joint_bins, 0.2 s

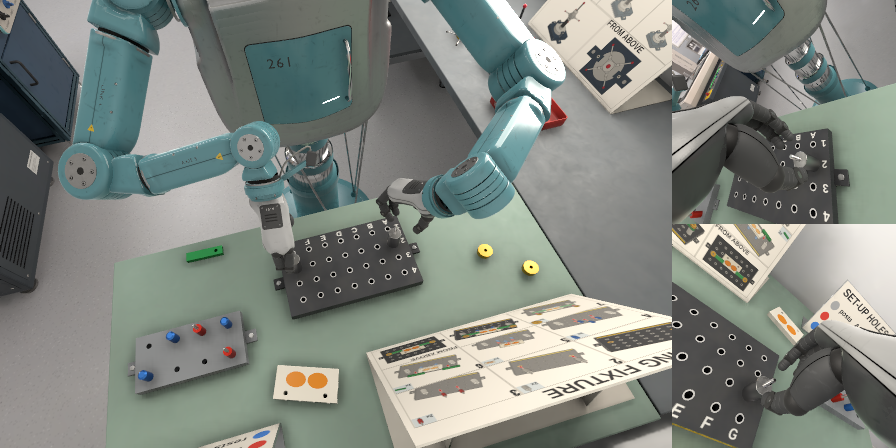R joints 56 34 -73 126 18 -100 83, 439 -113 89, 3 1 -100, 99 -14 3, 22, tips 15 21 125, 16 71 126, 6 43 75. L joints 69 28 -64 84 99 -98 -93, 437 116 110, 6 -2 -100, 82 57 4, 38, tips 16 -20 125, 24 -74 125, 6 -74 125. Torso joints 307. Base. Camera 759 -77 719, -50 9 -86, 25 97 -4

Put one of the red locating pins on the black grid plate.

127 135 132 134 117 128 135 56 128 127 128 128 131 129 128 129 128 120 154 140 157 123 146 137 102 127 128 128 127 128 128 128 128 128 128 128 128 128
